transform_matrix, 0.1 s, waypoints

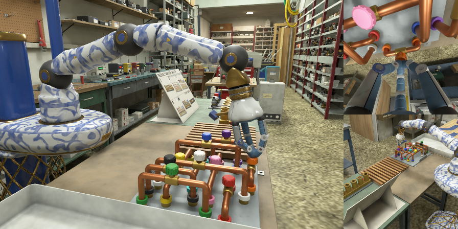R 758 -78 80, 26 -7 -96, 69 71 13, 0, tips 0 -4 145, 3 5 146, -6 3 147. Base. Camera 738 -719 338, -30 92 -24, 95 31 -1
matrix: -0.678 0.688 0.258 0.758 0.696 0.714 -0.072 -0.078 -0.234 0.131 -0.963 0.080; gripper: 0.000; thumb: 0.000 -0.004 0.145; index: 0.003 0.005 0.146; middle: -0.006 0.003 0.147
base: 0.000 0.000 0.000

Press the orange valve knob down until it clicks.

matrix: -0.679 0.690 0.252 0.759 0.694 0.715 -0.085 -0.077 -0.239 0.118 -0.964 0.066; gripper: 0.048; thumb: 0.000 0.025 0.124; index: -0.032 -0.019 0.110; middle: 0.030 -0.017 0.110
base: 0.000 0.000 0.001
